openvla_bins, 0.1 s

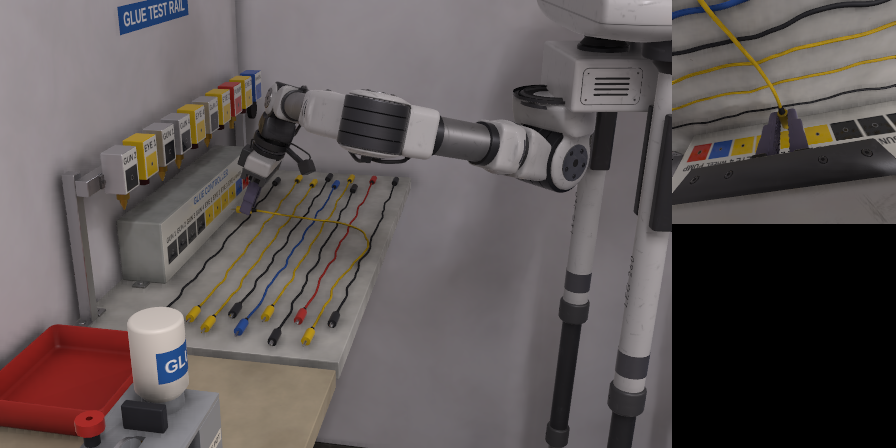R -171 -36 1551, -36 83 43, -20 38 -90, 12. Base. Camera 573, -1 -93 -36

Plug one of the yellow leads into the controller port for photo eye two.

128 128 128 128 128 128 1 128 128 128
